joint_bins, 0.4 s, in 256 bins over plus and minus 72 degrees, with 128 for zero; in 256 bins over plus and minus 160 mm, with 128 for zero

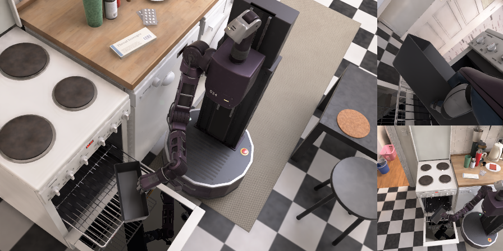R joints 21 -3 -31 82 -46 -79 62, 553 -78 326, 25 -27 -93, 80 -49 36, 0, tips 14 32 104, 18 42 105, 5 40 103, -10 38 102, -23 39 91. Torso joints 434. Camera 1036 245 1801, -50 -19 -84, -53 84 12

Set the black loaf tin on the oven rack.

128 128 128 129 128 128 127 0 128 128 128 128 128 128 128 128 128 128 128 128 128 128 128 100
